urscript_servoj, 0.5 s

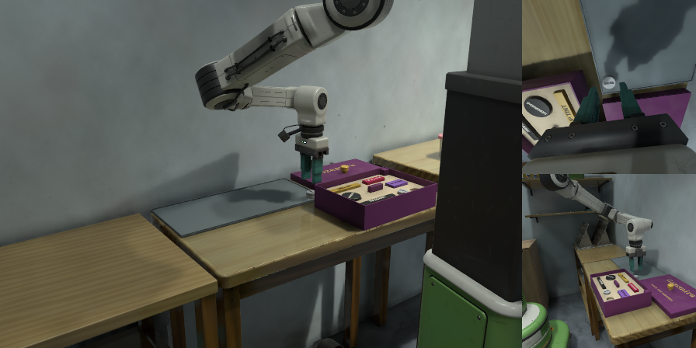R joints -45 63 107 100 -60 -80 16, 707 -94 70, -1 0 -100, 98 22 -1, 38. Torso joints 483. Base. Camera -523 523 535, 89 -33 -31, -36 -93 -2
servoj([-0.7834, 1.0922, 1.8680, 1.7392, -1.0464, -1.3922, 0.2769])
rq_move(152)
set_torso([0.483])
set_base([0.000, 0.000, 0.0000])

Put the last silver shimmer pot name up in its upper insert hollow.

servoj([-0.7801, 1.0362, 1.9067, 1.6583, -0.9968, -1.3318, 0.3119])
set_base([0.000, 0.000, -0.0001])
